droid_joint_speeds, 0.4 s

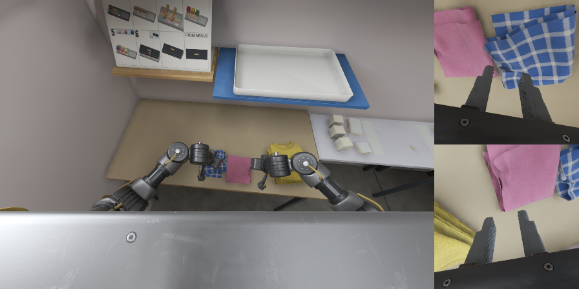R joints 10 29 -36 109 -56 -65 107, 422 -186 890, 38 13 -91, 10 98 19, 30. L joints 18 7 -40 87 -51 -66 63, 449 11 865, 25 -27 -93, 50 86 -11, 34. Torso joints 941. Base. Head 0 60. Camera 117 0 1620, 50 0 -87, 0 -100 0

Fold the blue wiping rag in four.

[0.00, 0.00, 0.00, 0.00, 0.00, 0.00, 0.00, 0.73, 0.17, 0.01, -0.19, -0.21, -0.11, 0.26, -0.41, 0.69, 0.000, 0.000, 0.000, 0.000, 0.00, 0.00]
